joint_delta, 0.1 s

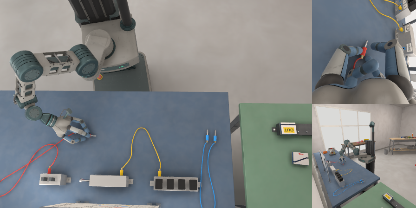R joints 22 40 39 118 -58 39 0, 521 -139 16, 38 69 -62, 87 -49 0, 18, tips 0 -19 158, 39 0 157, 0 18 156, 24 0 98. Torso joints 552. Base. Camera 833 244 1292, -31 0 -95, 16 99 -5

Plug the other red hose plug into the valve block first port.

R502489509481495514500501t500501499i500500500m500501500r500500501 B500500500
